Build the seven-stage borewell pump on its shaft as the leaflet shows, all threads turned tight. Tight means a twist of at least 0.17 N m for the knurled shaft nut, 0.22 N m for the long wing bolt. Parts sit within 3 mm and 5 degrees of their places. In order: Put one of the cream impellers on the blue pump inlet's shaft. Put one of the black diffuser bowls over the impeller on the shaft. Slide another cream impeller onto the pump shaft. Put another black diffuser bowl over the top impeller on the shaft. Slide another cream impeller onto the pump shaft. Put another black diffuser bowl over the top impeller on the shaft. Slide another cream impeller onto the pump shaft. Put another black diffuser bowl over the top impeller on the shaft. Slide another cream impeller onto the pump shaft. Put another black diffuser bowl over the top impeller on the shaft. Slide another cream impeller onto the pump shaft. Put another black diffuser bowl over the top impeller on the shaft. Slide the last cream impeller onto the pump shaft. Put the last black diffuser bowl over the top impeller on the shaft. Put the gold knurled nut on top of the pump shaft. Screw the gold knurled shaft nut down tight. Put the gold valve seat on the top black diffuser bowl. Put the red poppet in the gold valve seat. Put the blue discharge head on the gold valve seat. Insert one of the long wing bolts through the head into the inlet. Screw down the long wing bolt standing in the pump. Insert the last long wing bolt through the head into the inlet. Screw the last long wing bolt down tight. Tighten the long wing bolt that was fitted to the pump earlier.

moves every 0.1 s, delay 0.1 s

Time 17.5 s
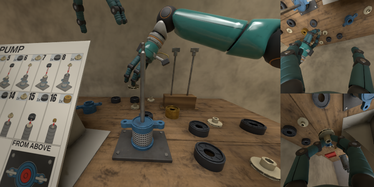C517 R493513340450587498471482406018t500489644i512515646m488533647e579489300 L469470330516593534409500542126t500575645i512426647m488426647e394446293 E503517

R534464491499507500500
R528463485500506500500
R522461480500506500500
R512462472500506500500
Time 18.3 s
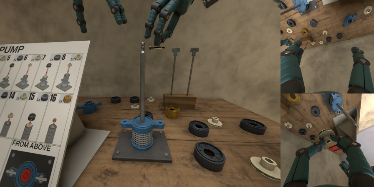C517 R509481322451587509453481414018t500489644i512515646m488533647e596474296 L469470330516593534409500542126t500575645i512426647m488426647e394446293 E503517

R477482462500506500500
R482492471500505500500
R488501481
R494502491499501501500
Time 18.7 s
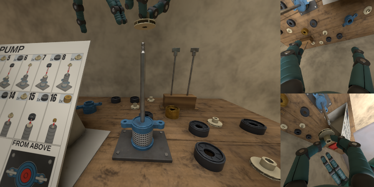C517 R500474307452587513445482418018t500489644i512515646m488533647e590467300 L469470330516593534409500541126t500575645i512426647m488426647e394446293 E503517

hold
R500500500
hold
R501501500
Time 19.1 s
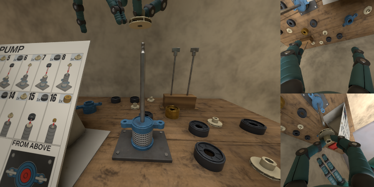C517 R499475304451586513444481419018t500489644i512515646m488533647e589467300 L469470330516593534409500542126t500575645i512426647m488426647e394446293 E503517

R503505499498498501500
R506510498497497503500
R505513499497498503500
R502514500498498502500
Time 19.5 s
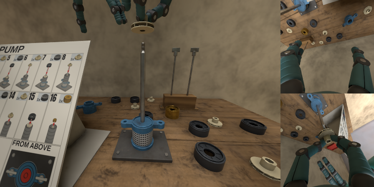C517 R501479304448585509447476418018t500489644i512515646m488533647e592472299 L469470330516593534409500542126t500575645i512426647m488426647e394446293 E503517

R500514500
R500513500
R500513500499500500500
R500513500
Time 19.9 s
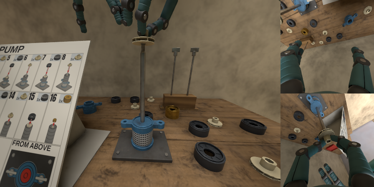C517 R501485304448585507449475418018t500489644i512515646m488533647e593477297 L469470330516593534409500541126t500575645i512426647m488426647e394446293 E503517

R500512500
R500512500
R500514500
R500518500
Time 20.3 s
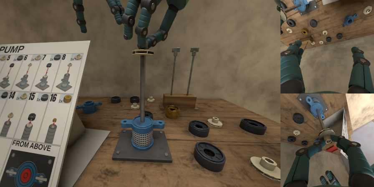C517 R500490303447585506449474418018t500489644i512516646m488533647e595481296 L469470330516593534409500542126t500575645i512426647m488426647e394446293 E503517

R501525501
R501533501
R501538501
R500541501
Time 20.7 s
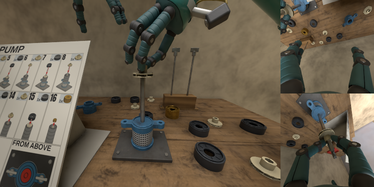C517 R501504303447585506449474418018t500489644i512516646m488533647e597490293 L469470330516593534409500542126t500575645i512426647m488426647e394446293 E503517

R500542501
R501541501
R501536501
R501530501501501500500
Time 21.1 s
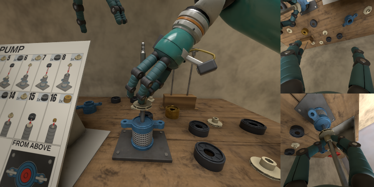C517 R500521303447585506449474418018t500490644i512516646m488533647e600500287 L469470330516593534409500542126t500575645i512426647m488426647e394446293 E503517

R501521501
R501514501
R500510501
R500508501500499499500
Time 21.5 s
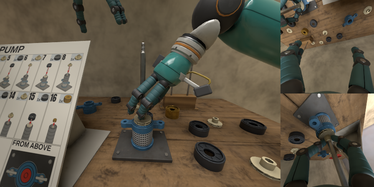C517 R500528303447584507449474418018t500490644i512516647m488533647e601503284 L469470330516593534409500542126t500575645i512426647m488426647e394446293 E503517

R501504501500494499500
R500502501500488499500
R500502501500486500500
R500502501500487500500
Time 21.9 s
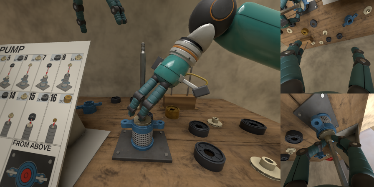C517 R500529303446584500461475411017t500491643i512517647m488533647e601503285 L469470330516593534409500541126t500575645i512426647m488426647e394446293 E503517

R500501500500492499500
hold
R500502500499499500500
hold
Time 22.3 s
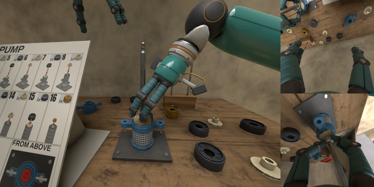C517 R500529303447585496467475409017t500491643i512517647m488533647e600502286 L469470330516593534409500541126t500575645i512426647m488426647e394446293 E503517

hold
R501501500t500503499i500491497
R501500500t500501500i500497499
Rt500499500i500501500m500501500
R500499500t500498500i500502500m500503500
Rt500496500i500503500m500504500
Rt500495500i500504500m500505500
Rt500477502i500513500m500511500
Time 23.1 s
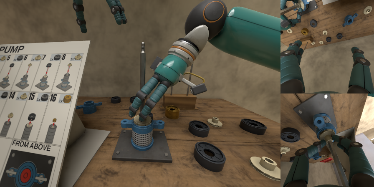C517 R500528304447585495468474409022t500488643i512520647m488536647e600502286 L469470330516593534409500542126t500575645i512426647m488426647e394446293 E503517

R501499499t500473502m500508500
R508496498t500471501m500504500
R514493497t500487500m500498499
R519489496t500501501m500495500
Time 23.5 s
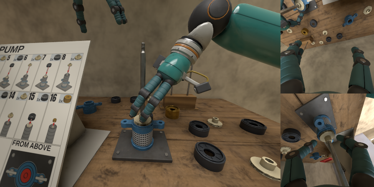C517 R503527303447585495468474409060t500461645i512532647m488543647e601502285 L469470330516593534409500542126t500575645i512426647m488426647e394446293 E503517

R522487495501501500500t500506501m500493500
R526484497501505499500m500493500
R529481502500510499500m500494500
R527479511501514499500
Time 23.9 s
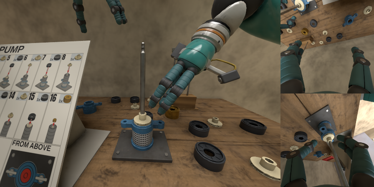C517 R513521302447585499462476411052t500465646i512533647m488536647e610497281 L469470330516593534409500542126t500575645i512426647m488426647e394446293 E503517

R523479519501517498500
R519479526501518498500
R516480530501518499500
R514482531501518499500
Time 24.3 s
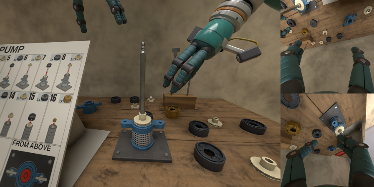C517 R524510313451586516437478425051t500465646i512533647m488533647e617488278 L469470330516593534409500541126t500575645i512426647m488426647e394446293 E503517

R512482531502518498500
R511484529501514498500
R509487524501509499500
R505493514501505500500
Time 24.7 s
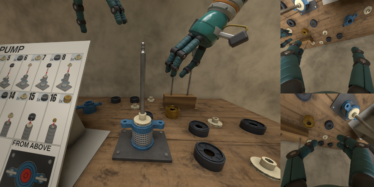C517 R529504326458587527423481440051t500465646i512533647m488533647e616483280 L469470330516593534409500541126t500575645i512426647m488426647e394446293 E503517

hold
hold
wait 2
R500500500
R500495500e499496500 L500495500e502501503
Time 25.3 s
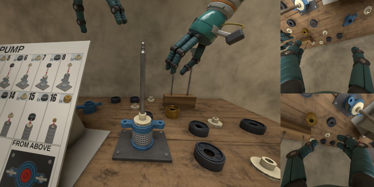C517 R529503327458586528422481441051t500465646i512533647m488533647e615482281 L469470330516593534409500542126t500575645i512426647m488426647e394446293 E503517

R500488500e499489499 L500487499501500500500e504499504
R500481500e499482498 L500481499e504491502
R500475499501500500500e498478498 L500476499e505486501
R500473500e498476498 L500473499e505483500
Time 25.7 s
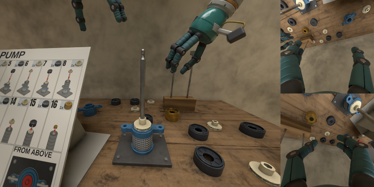C517 R529502327458586528422481441051t500465646i512533647m488533647e615481279 L469469329516592535409500541126t500575645i512426647m488426647e396448293 E503517

R500477500e498478497 L500477499501500500500e504483499
R500479500500500500500e498478496 L500479500e502482497
R500479500e498478495 L500479500e502481496
R500479499e498477494 L500479499e502480495
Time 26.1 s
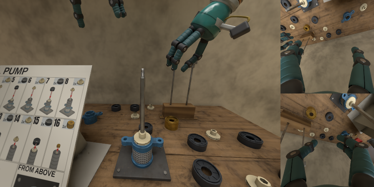C517 R529500325458586529422482441051t500465646i512533647m488533647e614480277 L469468327516592536409500541126t500575645i512426647m488426647e397450290 E503517

R500480499501500500500e498477493 L500480499e502480494
R500481500e498477492 L500481500501500500500e501481493
R500481500e497478492 L500481500e502481492
R501481500e496478491 L500482500500500500500e503481491
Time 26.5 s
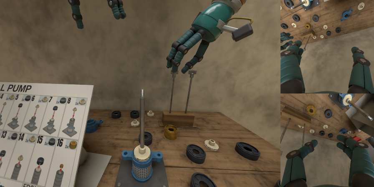C517 R529502324458586530422483440051t500465646i512533647m488533647e613481272 L469469326516592537409499542126t500575645i512426647m488426647e398452286 E503517

R501484500499500500500e495479490 L500484501e503482490
R500490500e494482488 L501490501499500500500e504486489
R500499501498500500500e494489489 L500499503498500500500e504493491
R500505501 L500505503498500500500e503502497
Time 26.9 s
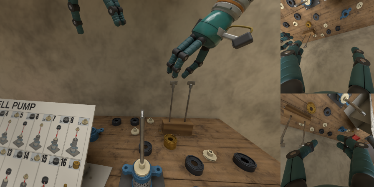C517 R529508323458586529422482440051t500465646i512533647m488533647e610485266 L469475325516592536409499542126t500575645i512426647m488426647e399458280 E503517

R500507500 L500506502
L500501501
hold
hold
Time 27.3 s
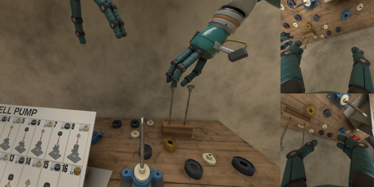C517 R529512323458587528422481441051t500465646i512533647m488533647e610488266 L469479326516593534409500541126t500575645i512426647m488426647e400461280 E503517

R500498500 B502499500
B509493501
B520484502
B529477502
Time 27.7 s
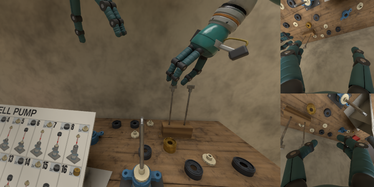C517 R529511323459587528422482441051t500465646i512533647m488533647e613488268 L469478326516593534409500541126t500575645i512426647m488426647e402461283 E503517

B534474502
B533475502
B526480502
B514489501
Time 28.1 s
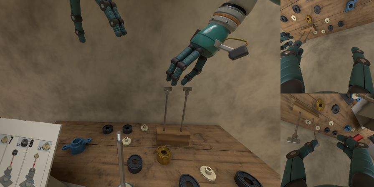C517 R529511323458586528422481441051t500465646i512533647m488533647e611487266 L469479326515593534409500541126t500575645i512426647m488426647e400461281 E503517

hold
hold
hold
hold
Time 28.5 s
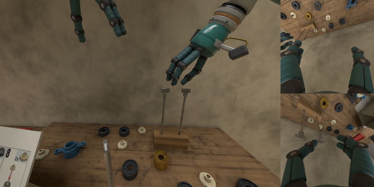C517 R529511323458586528422481441051t500465646i512533647m488533647e611488266 L469478326516593534409500541126t500575645i512426647m488426647e400461281 E503517

hold
hold
hold
R499500499 L499500499
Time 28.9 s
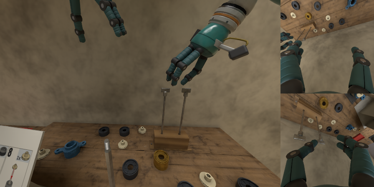C517 R529511323458586528422481441051t500465646i512533647m488533647e610487266 L469478326516593534409500541126t500575645i512426647m488426647e399461280 E503517

Le496491496
L501500501e493481493
Le493477491
R501499500 Le494477490
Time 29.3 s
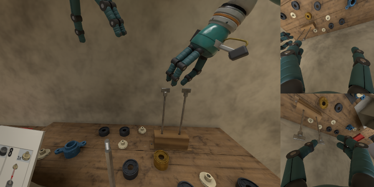C517 R529511323458586528422481441051t500465646i512533647m488533647e610488266 L469478326515593534409500541126t500575645i512426647m488426647e397454278 E503517

Le494477489
Le496478490
Le497480491
hold
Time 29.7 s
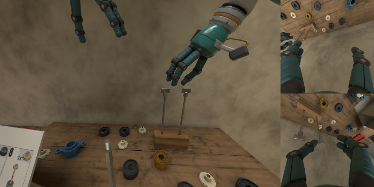C517 R529511323458587528422481441051t500465646i512533647m488533647e611488266 L469478326515593534409500541126t500575645i512426647m488426647e395445274 E503517

L500500499
hold
hold
R514499499500504497500t500503500i500497500m500497500 L496515507500493500500t500497500i500503500m500503500e499502500
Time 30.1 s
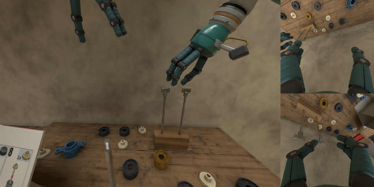C517 R529511323458586528422481441051t500465646i512533647m488533647e611487266 L469478326516593534409500541126t500575645i512426647m488426647e395444273 E503517

R530499497500508494500t500505500i500494500m500495500 L492532514500486499500t500489500i500511500m500511500
R540499497499511492500t500505500m500495500 L490541517500482499500t500488500i500512500m500512500
R545498497499512491500t500506500i500495500m500495500 L489545518500481499500t500490500i500511500m500511500
R546498496500512491500t500503499i500497499m500498499 L489545519500480499500t500493500i500511500m500511500
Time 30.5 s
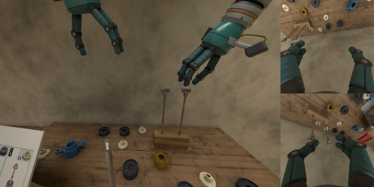C517 R540511322468589532415487449043t500469646i512528647m488530647e616484262 L466490331510593536403501525113t500566646i512436647m488436647e395448274 E503517

R544499496500512491500t500508498i500494499m500494499 L489545519500480499500t500494500i500511500m500511500
R536499497499509493500t500503499i500498499m500498499 L489545519500480499500t500494500i500511500m500511500
R527499498499505496500t500506499i500495499m500495499 L488546519500480499500t500494500i500510500m500510500e508518509
R514500499500502498500t500498501i500502501m500501501 L488545519500480499500t500493500i500504500m500504500
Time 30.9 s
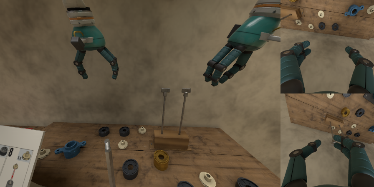C517 R561510321486593535406499465031t500476644i512523646m488525646e624479253 L459513340499593538401503490089t500556646i512450647m488450647e397459279 E503517

Rt500497501m500501501 L489545519501481499500t500492500i500504500m500504500
Ri500503501 L489546519501480499500t500497500i500500499m500500499
L489545519500480499500i500505500m500505500
L489545519500480499500t500500499i500501500m500501500
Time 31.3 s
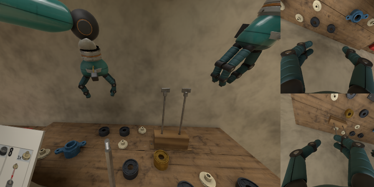C517 R563510321487593535406500466034t500474645i512525647m488525647e624478252 L455531347490592537407504464078t500549646i512454647m488454647e401467282 E503517

L489546519500480499500t500499499
L489546519500481499500t500493500i500505500m500505500e522525508
L489545519501481500500t500496500i500499500m500499500e525525507
L489545518501480500500t500495500i500503500m500503500e528528506
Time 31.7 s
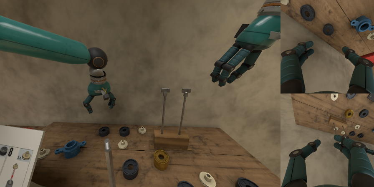C517 R563510321487593535406500466035t500474645i512525647m488525647e624478252 L449554357479593531424505435072t500546646i512458647m488458647e413481287 E503517

L490545516500481499500t500500499i500498500m500498500e532530504
L493539512500486499500t500501500i500498500m500498500e529526502
L497530507501491500500
R500500500 L499518503501496500500
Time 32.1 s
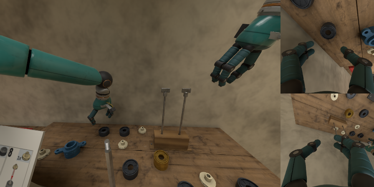C517 R563510321487593535406500466035t500474645i512525647m488525647e624478252 L445572363473593525443505418072t500545645i512456647m488456647e425493288 E503517

hold
L500499501
L500500500500500500500
hold
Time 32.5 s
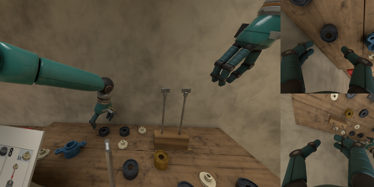C517 R563510321487593535406500466035t500474645i512525647m488525647e624478252 L444575363472593525445506417073t500546645i512456647m488456647e426494288 E503517

L500502499
L500512498
L500524496
L500529496
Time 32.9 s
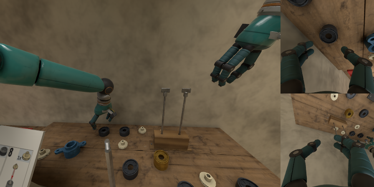C517 R563510321487593535406500466035t500474645i512525647m488525647e624478252 L444578363472593525445506417073t500546645i512456647m488456647e428497287 E503517

L500526499
L500514500
L500504500
hold
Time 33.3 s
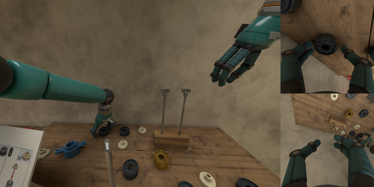C517 R563510321487593535406500466035t500474645i512525647m488525647e624478252 L444587362472593525445506417073t500546645i512456647m488456647e431502286 E503517

hold
Lt500490500i500508500m500495500
Lt500489501i500508501
Lt500490501i500505502
Lt500491501i500504502
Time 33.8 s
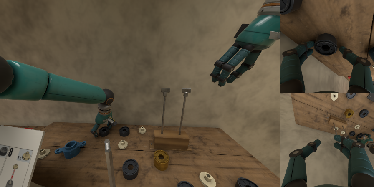C517 R563510321487593535406500466035t500474645i512525647m488525647e624478252 L444587362472593525445506417063t500537646i512462647m488452647e431502286 E503517

Lt500490501i500505502
Lt500490500i500507501
Lt500489499i500508500
Li500510500
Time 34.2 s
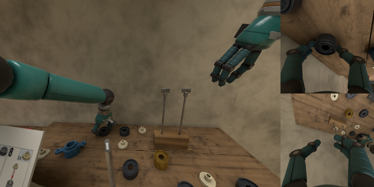C517 R563510321487593535406500466035t500474645i512525647m488525647e624478252 L444587362472593525445506417057t500530647i512461650m488451647e431502286 E503517

Lt500492499i500511499
Li500512499
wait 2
L501488499
L502474496
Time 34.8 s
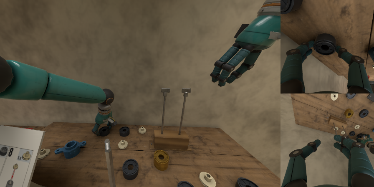C517 R563510321487593535406500466035t500474645i512525647m488525647e624478252 L444587362472593525445506417056t500529648i512460650m488451647e431502286 E503517

L506463487500498500500e473473504
L511461475499496500500
L514461468499495500500
L516463464500495500500
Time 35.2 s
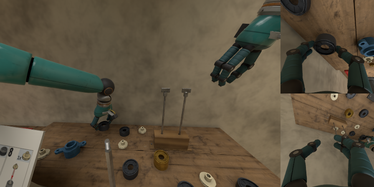C517 R563510321487593535406500466035t500474645i512525647m488525647e624478252 L447573356472593525447506415056t500529648i512460650m488451647e421492287 E503517

L517465462499495500500
L517466461499495500500
L517467461499495500500e492481500
L518467461499495500500
